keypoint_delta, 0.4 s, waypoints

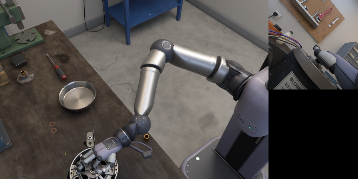R -139 742 288, -53 72 -46, -60 -69 -40, 0, tips 46 77 57, 17 36 99, 3 90 105, -11 90 102. Camera 1723, -2 77 63, 100 2 0

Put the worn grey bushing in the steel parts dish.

R499491500501500500501500500t500500500i501500498
